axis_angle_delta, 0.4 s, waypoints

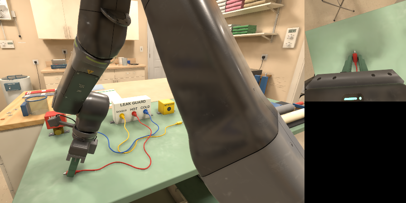R 428 365 897, -2 39 -92, 100 5 0, 19. Camera -8 189 1260, 93 -17 -33, -18 -98 0

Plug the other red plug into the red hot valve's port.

position: 0.1 0.0 1.1; rotation: 0.52 -0.37 -0.77 0.6; gripper: 0.0
